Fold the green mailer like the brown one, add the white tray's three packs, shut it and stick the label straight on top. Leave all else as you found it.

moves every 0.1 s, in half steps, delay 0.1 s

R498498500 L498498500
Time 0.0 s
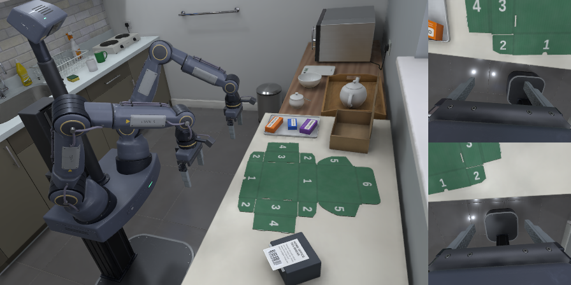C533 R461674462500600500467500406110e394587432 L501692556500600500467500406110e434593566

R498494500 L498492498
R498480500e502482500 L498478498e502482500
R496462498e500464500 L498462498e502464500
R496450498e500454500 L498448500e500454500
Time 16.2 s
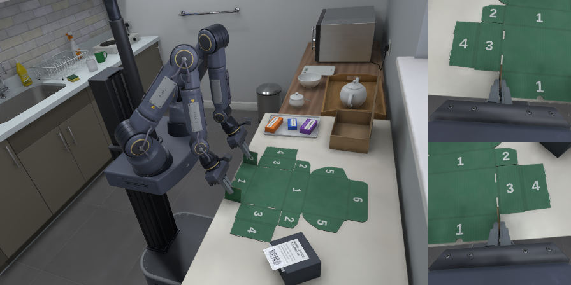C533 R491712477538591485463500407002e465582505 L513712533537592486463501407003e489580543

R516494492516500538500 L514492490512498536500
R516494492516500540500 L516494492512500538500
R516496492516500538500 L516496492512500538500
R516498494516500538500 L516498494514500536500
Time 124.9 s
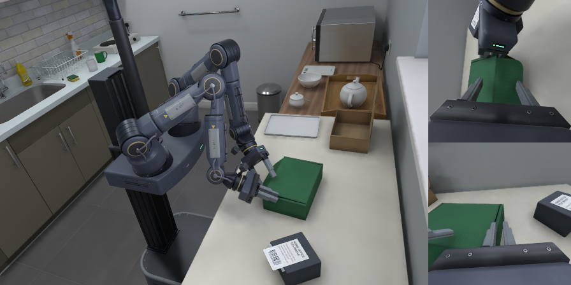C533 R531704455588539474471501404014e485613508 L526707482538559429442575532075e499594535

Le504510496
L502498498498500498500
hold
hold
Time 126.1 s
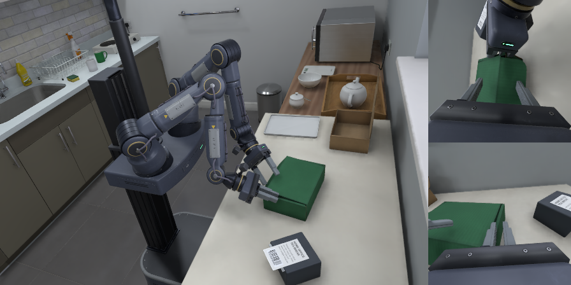C533 R531704455588539474471501404014e485613508 L530704480541557429444577530075e499594536

L508480492502500508500
L508476492504500508500
L508476492504500508500
L510476492504500508500
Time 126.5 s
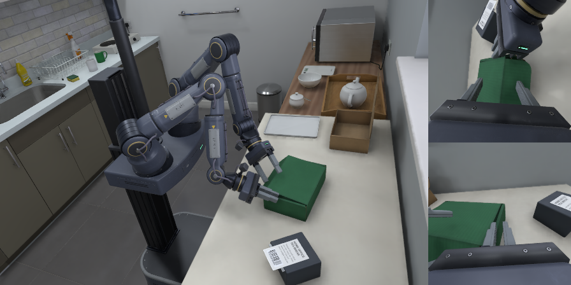C533 R531704455588539474471501404014e485613508 L531700479537562431440573533075e499590541

L510476492504500510500
L510476492506500512500
L512474492506500512500
L512474494506500512500
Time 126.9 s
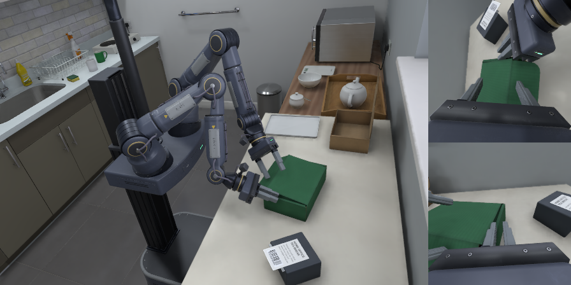C533 R531704455588539474471501404014e485613508 L534695477532567433435567535074e499586547

L506482496
hold
L498500500
hold
L496500502500502500526
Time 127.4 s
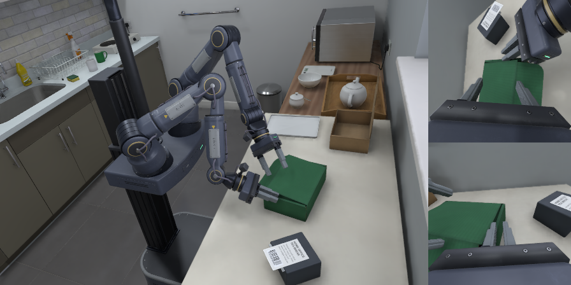C533 R531704455588539474471501404014e485613508 L535692477529570434432563537074e501585552

L480496504502508504500
L464496508504512508500
L452506512504508508500
L448522516504504506500
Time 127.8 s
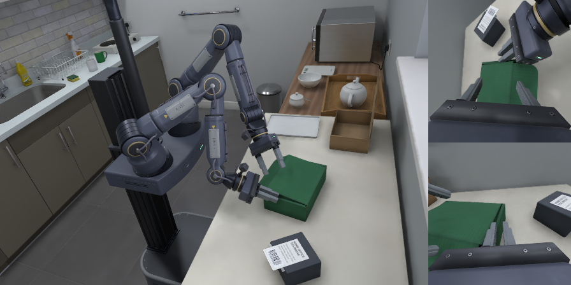C533 R531704455588539474471501404014e485613508 L531692478524571434432561541084e502584557

L458536510504502504500
L476546504
L496548494
L512542488
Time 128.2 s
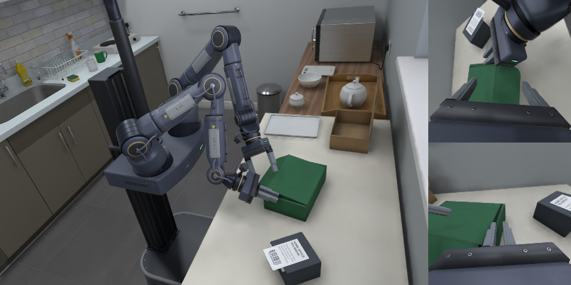C533 R531704455588539474471501404014e485613508 L523699480521574436431557544100e502586552

L520524486
L522504488
L522494486
L522490486
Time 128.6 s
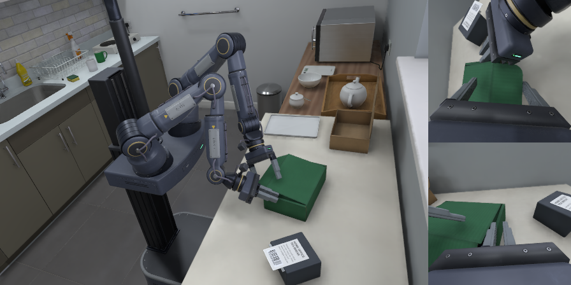C533 R531704455588539474471501404014e485613508 L527704477521574436431557543101e505591549

L522486486
L522482486
L520480486500500502500
L520476486500500502500
